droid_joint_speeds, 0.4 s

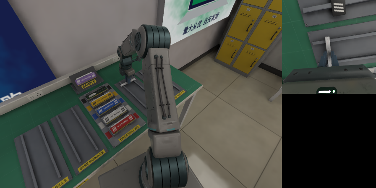R joints 21 47 17 85 -16 50 82, 637 -107 26, 0 -1 -100, -99 -17 1, 13. Torso joints 520. Base. Camera -7 115 673, 59 -29 -76, -44 -90 0

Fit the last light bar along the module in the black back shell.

[0.00, -0.07, 0.02, 0.01, 0.00, 0.05, 0.00, 0.94, 0.001, 0.000, 0.000, 0.000]
